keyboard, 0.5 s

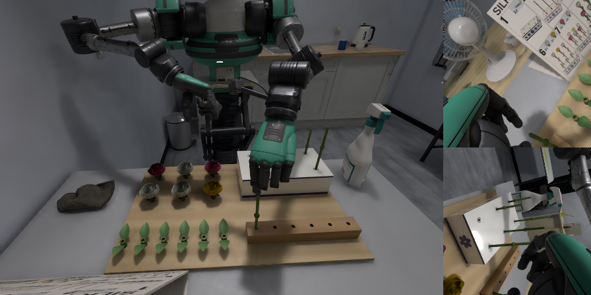R -54 249 510, 16 84 -52, 96 -1 29, 15, tips 17 26 106, 18 67 107, 7 44 74, -10 40 66, -22 39 60. L 72 296 316, 0 100 1, 39 -1 92, 10, tips 15 -29 124, 15 -65 126, 6 -44 74, -10 -41 66, -21 -39 59. Base. Camera 1272, -1 54 84, 100 3 0

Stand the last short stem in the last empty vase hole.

L> a2 f22 s5 i1 l2 x1 thumb 0 -2 0 index 1 3 0
